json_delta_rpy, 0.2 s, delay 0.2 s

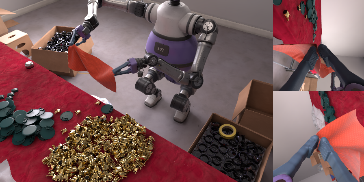R 654 -296 953, 95 19 -25, -31 46 -83, 1. L 633 -3 875, 84 -53 -13, 25 16 95, 2. Camera 1277 643 1590, -57 -45 -69, -60 80 -2

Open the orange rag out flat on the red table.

{"right": {"position": {"x": 4.8, "y": -16.1, "z": -2.3}, "rotation": {"roll": -0.2, "pitch": -0.2, "yaw": 0.5}, "grip": 0.00}, "left": {"position": {"x": 7.3, "y": -10.3, "z": 18.7}, "rotation": {"roll": 3.8, "pitch": -3.2, "yaw": 1.5}, "grip": 0.00}}
